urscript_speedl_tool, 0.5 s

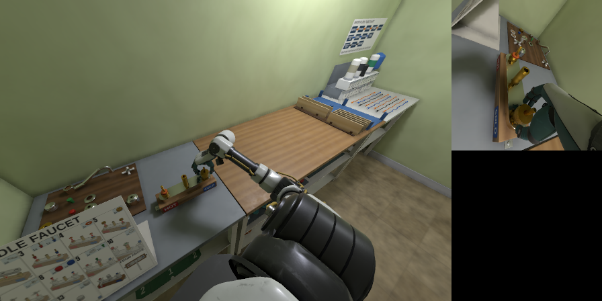R -107 587 487, 0 100 1, -100 0 2, 47, tips 15 16 124, 24 78 125, 6 78 125, -10 40 66, -22 39 60. Base. Head -48 42. Camera 689, 0 67 74, 100 0 0

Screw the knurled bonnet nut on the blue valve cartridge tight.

speedl(in_tool([-0.002, 0.002, 0.001, 0.00, -0.01, -1.47]), a=5)
rq_move(166)
set_thumb([-0.001, 0.014, 0.000])
set_index([0.000, -0.013, 0.000])
set_middle([0.000, -0.016, 0.000])
set_ring([0.000, 0.000, 0.000])
set_little([0.000, 0.000, 0.000])
set_base([0.000, 0.000, 0.000])
set_head([0.00, 0.00])
